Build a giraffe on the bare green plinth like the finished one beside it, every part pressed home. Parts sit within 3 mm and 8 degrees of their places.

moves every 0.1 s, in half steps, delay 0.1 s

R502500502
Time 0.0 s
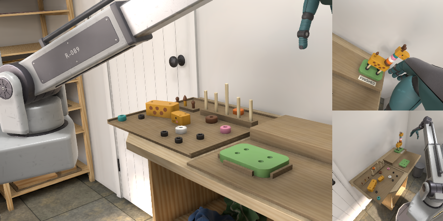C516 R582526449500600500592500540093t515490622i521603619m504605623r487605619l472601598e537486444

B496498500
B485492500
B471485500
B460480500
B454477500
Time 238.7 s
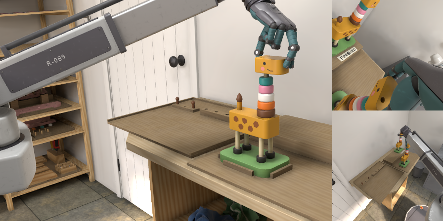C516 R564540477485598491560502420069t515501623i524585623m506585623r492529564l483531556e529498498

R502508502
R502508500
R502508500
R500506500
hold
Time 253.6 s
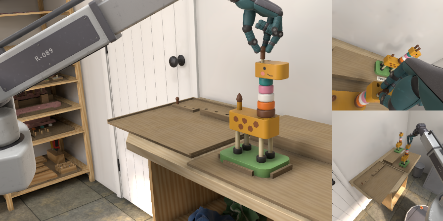C516 R557532480500600500599500515007t515535621i523555621m507558623r492529564l483531556e508492472

hold
hold
hold
R502502500t499504499i500499500m499496499r500500499
R502504500t500501500i500499500m500499500r500500501l500500501
Rt500499500i500501500m500501500r499500500l499500500
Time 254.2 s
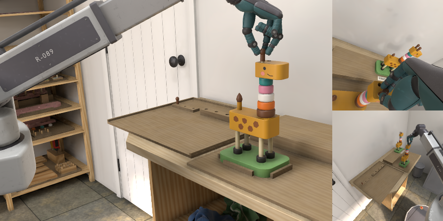C516 R557533480500600500599500515007t515535622i523556621m506559623r493529564l483531556e508494472

Rr500500499l500500499
Rt500499499i500502500m500501499r500500499l501500500
Rt500499500m500501500l501500500
Rt500495500i500506501m500506500r500500501l500500501
R500498500t500494500i500509501m500507500r499501507l500500506
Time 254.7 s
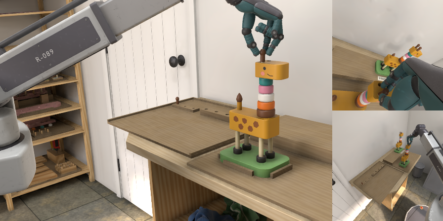C516 R557534480500600500599500515011t515533621i524557622m506561623r493529564l483531556e508494472

R500488500t500495500m500505500r499501505l500500510
R501474504t500499500l500500506
R495468524r500501507l500500506
R487470546500498500500t500499501i500502500m500502500r500502507l500500505
R479490573500494500500i500503500
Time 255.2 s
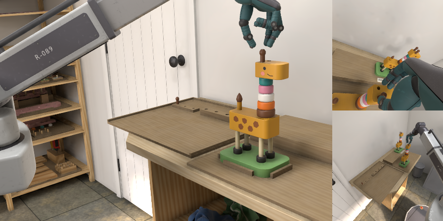C516 R556528483500600500599500515023t515528621i524566623m506567623r492530573l482531565e507490474

R472512598500494500500i500502500l500502505
R468528610500494500500
R467532614500492500500l500501502
R467534614500492502500l500501501
R467534614502492502500
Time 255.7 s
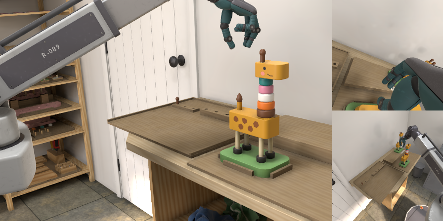C516 R547533510500600499598500521027t515526622i524568623m506568623r492532578l482532570e500493494

R467536612502492500500
R467536612502494500500
R467538612502494500500
R470540610500492500500
R468540610500492500500
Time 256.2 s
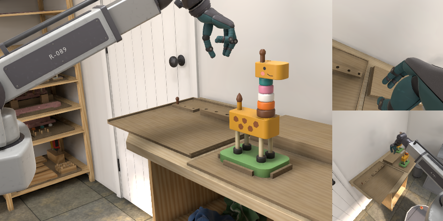C516 R538543541500600500596500527027t515526622i524568623m506568623r492532578l482532570e492501518

R468540610502492500500
R468540608502492500500
R468544608502494500500
R468544608502494500500
R468546608502492500500
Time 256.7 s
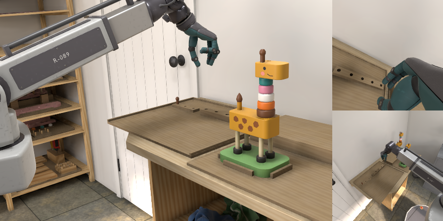C516 R529554570500600499594500533027t515526622i524568623m506568623r492532578l482532570e485510541

R468548606502492500500
R468548606502494500500
R470548606500494500500
R470548606500494500500
R469550604502492502500
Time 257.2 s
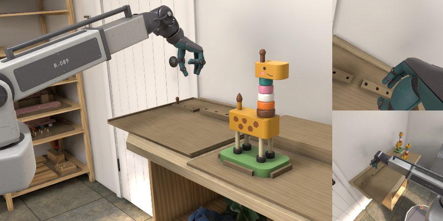C516 R520567600500600499592500539027t515526622i524568623m506568623r492532578l482532570e480521565

R469552604502492502500
R471552602502494500500
R471554602502494500500
R471550594502494500500
R475544583502494500500
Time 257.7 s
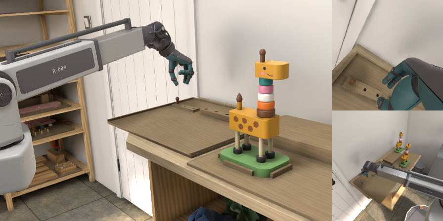C516 R511581628500600499589501545027t515526622i524568623m506568623r492532578l482532570e475532590

R481540565
R488534549502496500500
R492524529
R497512514
R499504504500500500500
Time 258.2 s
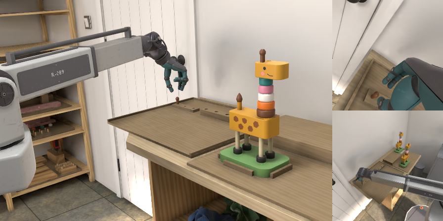C516 R507590642500600500588500548027t515526622i524568623m506568623r492532578l482532570e472541604

hold
hold
R502500498
hold
hold
R503498496
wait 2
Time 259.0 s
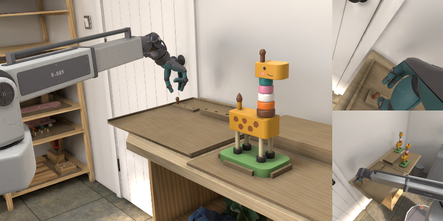C516 R507591643500600500588500548027t515526622i524568623m506568623r492532578l482532570e471541605

hold
R500510498
R500522498
R502528500
R502528500
R500526500
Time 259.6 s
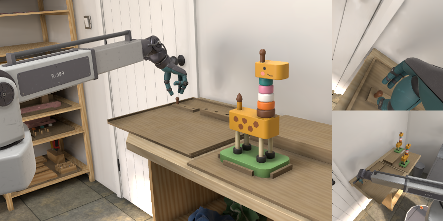C516 R507595643500600500588500548027t515526622i524568623m506568623r492532578l482532570e471545605

R500522498
R502516498
R502510498
hold
hold
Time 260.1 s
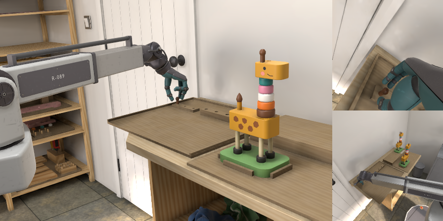C516 R507600643500600500588500548027t515526622i524568623m506568623r492532578l482532570e471549605

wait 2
Rt500503500m500498500
Rt500506500i500496500m500494500
Rt500506500
Rt500506500i500496500m500494500
Rt500505500i500496500m500494500
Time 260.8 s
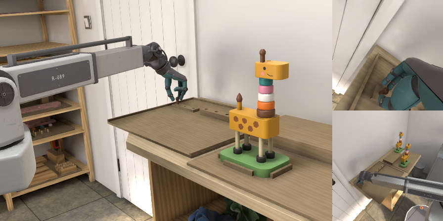C516 R507600643500600500588500548017t515532622i524565623m506563623r492532578l482532570e471549605

Rt500505500i500496500m500494500
Rt500502500i500496500m500498500
Rt500500499i500496499m500500499
Rt500503499i500499500m500497499
Rt500509497i500498500m499493498r500499498l500500499
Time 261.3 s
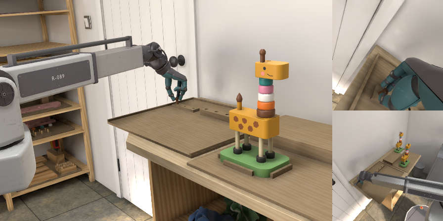C516 R507600643500600500588500548011t515534623i524559622m507560623r492532578l482532570e471549605

Rt501515495i499496499m499491497r500499496l501499496
Rt501517494i499494499m499489496
Rt501515494m500489495r500499496l502499496
Rt500512495i499496499r500499496l502500496
Rt499509497i499498500m500492497r500499496l501500496
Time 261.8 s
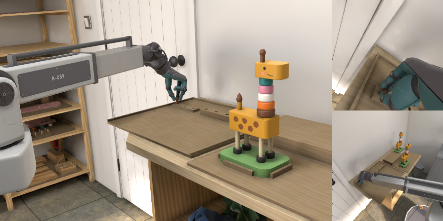C516 R507600643500600500588500548006t516538622i523558622m506559624r492531574l483531566e471549605

Rt499508497i500499500r500499496l501499496
Rr500499496l500499496
Rt499508497r500499496l500500496
R502490498t499507497i499500500m499493497r500499496
R503478496t498507498r500500496l500500499
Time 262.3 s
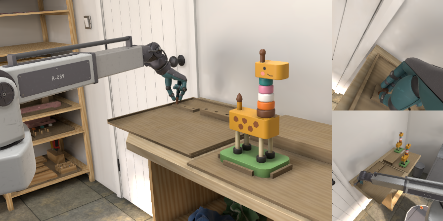C516 R507600643500600500588500548007t516537622i524558622m507559624r492529568l483531559e471549605

R504460489502502500500t498506498l501500501
R509446477502504500500t499508497i500498499m500491496
R518440451500510500500t499510496r499500497l501500500
R528442424500516500500
R533442407500518500500t499511496i500498500m499490496l500500499
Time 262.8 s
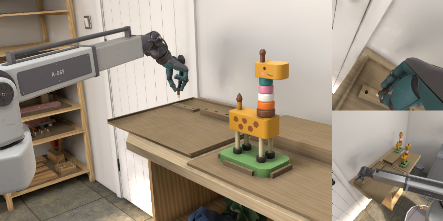C516 R509587635500600500590500543007t516537622i523558622m506559624r492529566l483531558e472540600

R537442397498520500500t499512495i499497499r500500497
R538442393498522500500t499514495i499496499m499489495
R538444391500522500500m500488495
R540446392500522500500
R540446392498522500500
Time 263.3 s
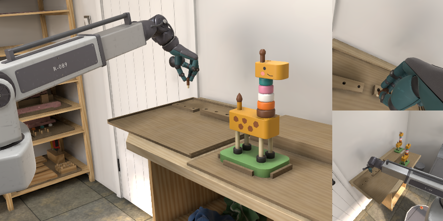C516 R519572607500600501597500525006t516537622i523557622m506559624r492529564l483531557e476527579

R540446392498522500500m499488494
R538448391498522500500
R540450392498524500500
R541450390500524500500
R541450388500522500500
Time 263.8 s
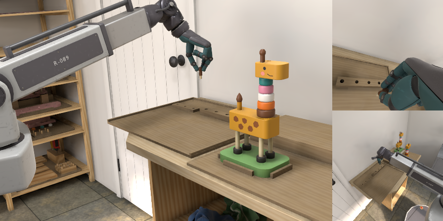C516 R529558579501600501600499504006t516537622i523557622m506559624r492529564l483531557e482516559

R541452388498522502500
R541454388498524502500
R541456388498524500500
R541458388498522500500
R543458388498522500500
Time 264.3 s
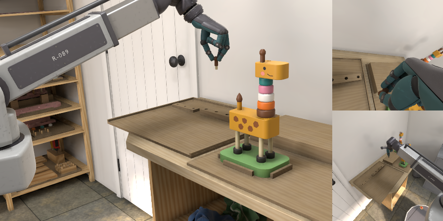C516 R539545549500600501599500483006t516537622i523557622m506559624r492529564l483531557e490505539

R543460386498524500500
R541460386498524500500
R541462388498524500500
R541462388498524500500
R541466386498524500500
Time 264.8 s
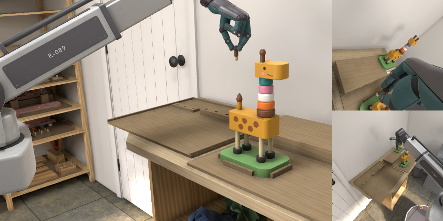C516 R549534518500600500593500462006t516537622i523557622m506559624r492529564l483531557e500495519

R541468386500522500500
R537470395500522500500
R535478407498520500500
R529492426498516500500
R522504443498512500500t497511496i500498500m499489495
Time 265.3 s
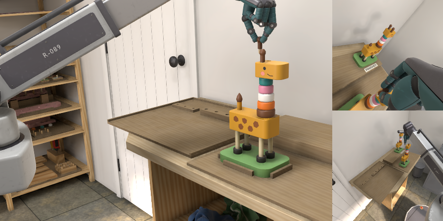C516 R559527491500600501583500445006t516537622i523557622m506559624r492529564l483531557e511488499

R513510464498508500500t497510497i500499500
R508508481t497509497m500490496
hold
R502502498t499508497i500501500m500492496
Rt499507497m500492496l501500501
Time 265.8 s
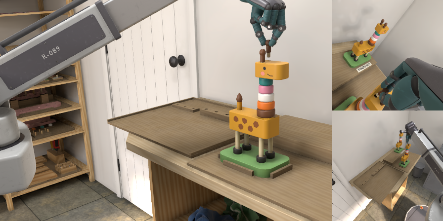C516 R561528484500600500581500441007t514536622i523557622m507559624r492529564l483531557e515489493

Rt499506498i500502500m499493497r500501500l501500503
Rr500501501l501500504
Rt500508498i500499500m499492497
R502500502t500510496i499497499m500491496r499500499l501500501
R500500502t500511496m500490496r499500497l501500499
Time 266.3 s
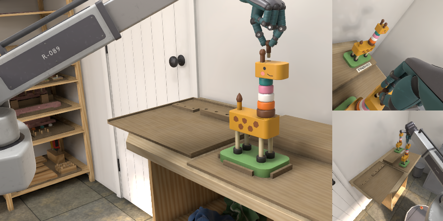C516 R561529484500600500581500441008t515536622i523559622m506559624r492529566l483531559e515489493

hold
Rl500500499
hold
Rr500500498
R502502498
R505502497
R505504497
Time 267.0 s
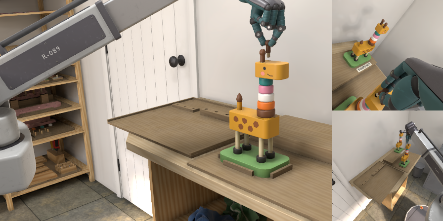C516 R561529484500600500581500441007t515536622i523558622m506559624r492529564l482531557e514489493

R502508498
R500510498
R500510500
R502510500
R502510500
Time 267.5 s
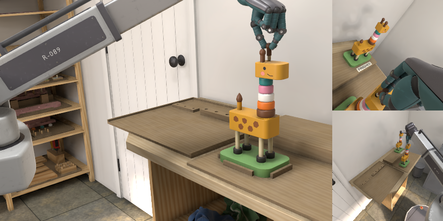C516 R561531483500600500581500441007t515536622i523558622m506559624r492529564l482531557e514491493

R502510500
R502510500
R502508500
hold
hold
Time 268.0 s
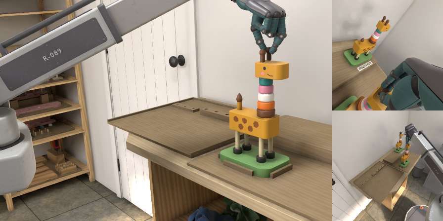C516 R562533483500600500581500441007t515536622i523558622m506559624r492529564l482531557e514493493

hold
R502502498t500505499i500499500m500495498r500500499
R502504498t499500500i500499500m500499500r500500501
Rt500499500i500501500m500501500r499500500
R500502500r500500499
Rt500500499i500502500m500501500r500500499
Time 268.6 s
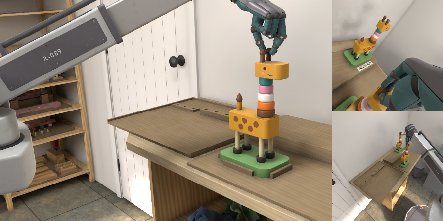C516 R562533483500600500581500441010t515534623i523559622m507560624r492529565l482531557e514493493

Rt500499500i500502500m500502500
Rt500495499i500505500m500506499r500500501l500500501
R502498500t500494500i500508501m500507499r500500505l500500502
R502486500m500505499r499501510l500501509
R502472500500498498500t500498500i501505501m500502500l500500506
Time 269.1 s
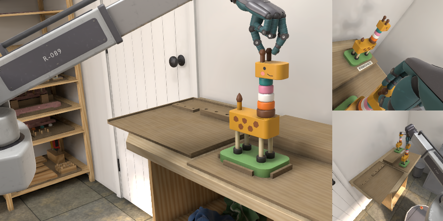C516 R561533483500600500581500441021t515530622i523565622m507567623r492529567l482530558e514493493

R500462500498490491500i501501500r499502508l500501507
R496458499497482483500m500499500l500501506
R492470498497474475500i500498500r500501503l500502506
R492488498498468469500l500501504
R494500499500470471500
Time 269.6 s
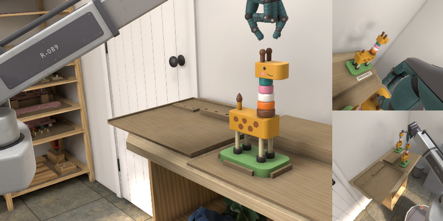C516 R561524483515599499588486454023t515529622i524567623m507567623r491531578l482532569e507489491

R496504497501476476500
R498504498501484484500
R500504500500492492500
R502502500501496496500
hold
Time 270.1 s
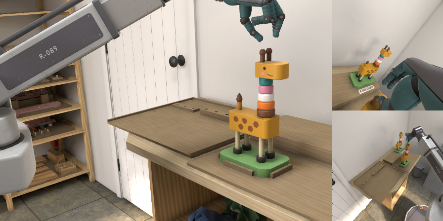C516 R560525483530595503591472469023t515529622i524566623m507567623r491531578l482532570e497496485

hold
Ri500501500
Rt512505500i501511501m500504501r500500501
Rt537521494i503536496m500521503r498508516l499502504
Rt549540480i503554485m500550498r494541538l493516524
Rt539554465i502558471m498571479r493581532l483553531
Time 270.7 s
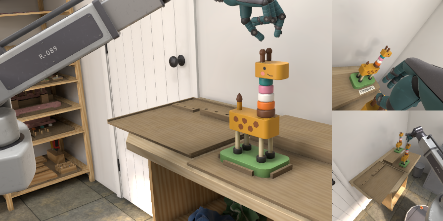C516 R560525483531595503591472469027t529534622i525579624m507573625r491532582l482532571e497496484

Rt507558457i500539474r493599498l479578511
Rt491540468m498530481l484570489
Rt488519486l493538483
Rt495501500i497495505m499498502r500508493l499512490
Rt497487509i492467523m499469517r500490509l500498502
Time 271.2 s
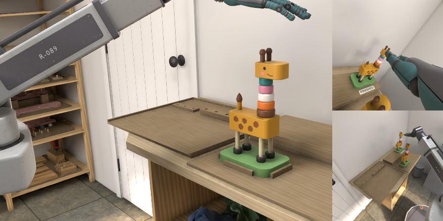C516 R560525483531595504591472469024t559602575i526638595m505643604r482637597l460615587e497496484

Rt490474513i491435527m500422513r503440522l504471516
Rt479461508i494424517m501406487r506409503l513435510
Rt468456496i499441502m502426467r508410471l518425487
Rt476467494i501474497l515445471
Rt484481494i500494499l509477478
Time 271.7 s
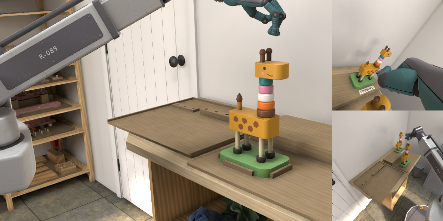C516 R560525483531595504591472469000t538565586i517560622m505548604r488551605l470556598e497496484

Rt493493497m501497494r501495490l505495491
R502502500t496497498i500497499l502498495
R500512500i501495499l502499495
R500524500t499499499l501499496
R500526498498500500500
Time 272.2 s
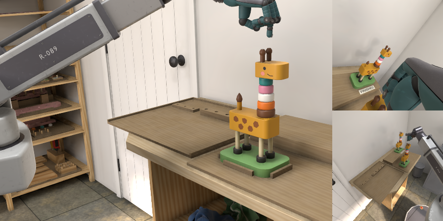C516 R560526483531595504591472469000t522545580i517551620m506537588r491531578l480532572e497497484

R500522498
R502518500
R502516500
R502514500
R502512500
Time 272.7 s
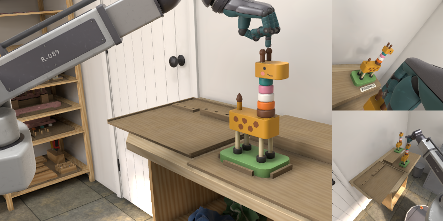C516 R560531483531595503591471470000t522545580i518550619m506537587r491531578l480532571e496502484

R502516500500500502500
R504520501
R504524501
R504524501i500498499
Ri500497499
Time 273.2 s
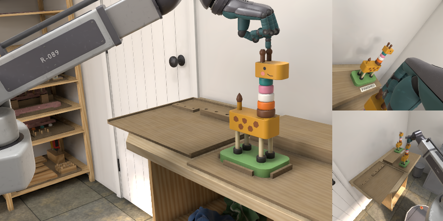C516 R560532483532595503591470470000t522545580i518551620m506537587r491531578l480532571e496503484

hold
Ri500497499
Ri500496499
R504522499i501495498
R504512499
R503498496
R490486488501500504500i500497499
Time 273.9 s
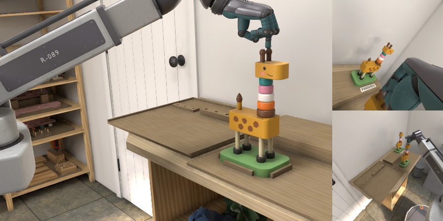C516 R560532483531595502591471470000t522545580i518550619m506537587r491531578l480532571e496503484

R476478479501500504500i500497499
R475488481501500504500i500501501
R486508489
R496516497i500502501
R502514500
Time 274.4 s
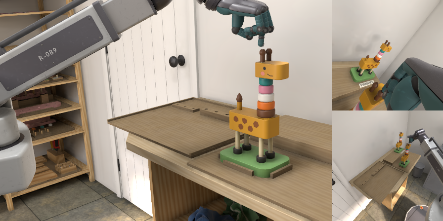C516 R555530479529596503592474470000t522545580i518549619m506537587r491531578l480532571e492500481

R502512500
R502512500
R502516500
R504520501
R504522501
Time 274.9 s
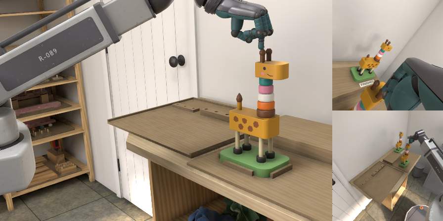C516 R555531479529596503591473470000t522545580i518550620m506537587r491531578l480532571e492502481

R504524501
Ri499499500
hold
R506524499
Ri500498499
R504522499
R504512499
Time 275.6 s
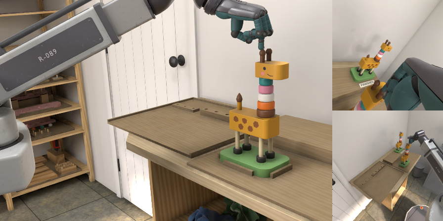C516 R555532479530595503591472470000t522545580i518550619m506537587r491531578l480532571e492502481

R502498498i500497499
R494474499501500506500i500497499
R480450500500500508500
R453440499499498516500i500501500
R431444500497498524500
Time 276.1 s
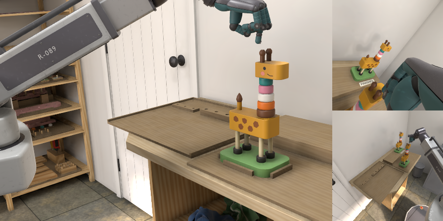C516 R553526479526596503592476470000t522545580i518548618m506537587r491531578l480532571e491496481

R423452499496498528500i500502501
R425462499496498528500
R435474499497498524500
R449482500498500520500
R469490500497500514500
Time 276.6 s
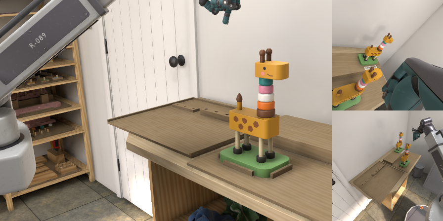C516 R533515479505600501596495472000t522545580i518550619m506537587r491531578l480532571e483480481

R484494501498500508500
hold
hold
hold
hold
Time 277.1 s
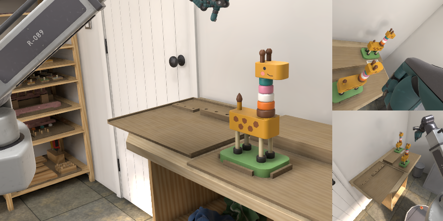C516 R528513479499600500596501471000t522545580i518550619m506537587r491531578l480532571e481477481

hold
Rt499499506i499506502m500501503
Rt497492524i499521504m499510516r499503512l500501504
Rt495469540i501539503m498536533r497517532l497511521
Rt494452536i503540500m495557532r496549542l493536534
Rt496452519i504533496m498550519r496565530l492560525
Rm501530505r499551512l496555508
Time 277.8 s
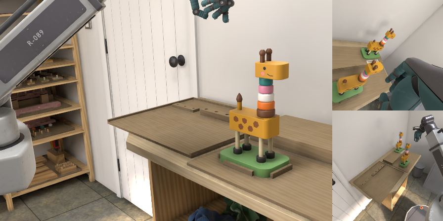C516 R528513479499600500596501471040t517521618i518585623m503567619r489548609l477542592e481477481

Ri502509497m502517499r501528499l498532497
Rm501510499r501514497l500514495
hold
Rl499504498
Rm500501500
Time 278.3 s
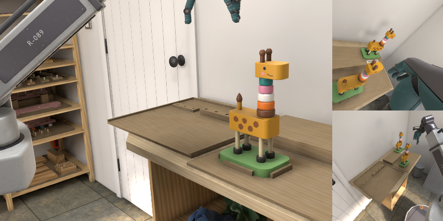C516 R528513479499600500596501471093t515491622i522603619m504604623r488604620l473598600e481477481

Rr500501499
hold
Rl500501500
hold
Rl500501499
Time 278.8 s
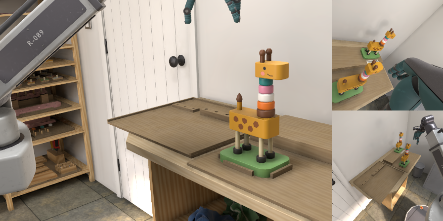C516 R528513479499600500596501471093t515490622i522603619m504605623r488606619l472600599e481477481

hold
hold
